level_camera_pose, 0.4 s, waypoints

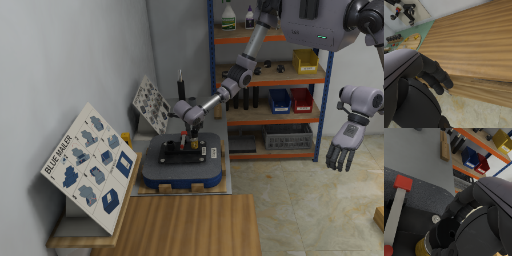R -65 937 1466, -1 100 0, 43 0 90, 38, tips 15 20 124, 23 72 125, 5 74 125, -12 43 56, -28 40 51. L 439 726 914, 0 100 0, 74 0 67, 60, tips 15 -9 125, 24 -85 126, 5 -85 125, -14 -85 122, -36 -85 110. Base. Camera 1143, -4 52 85, 100 7 0
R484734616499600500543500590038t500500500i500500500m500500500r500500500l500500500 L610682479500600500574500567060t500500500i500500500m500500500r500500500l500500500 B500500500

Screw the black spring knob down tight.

R484734617500600500543500590026t499500500m500501500 L610682479500600500574500567061t500501500
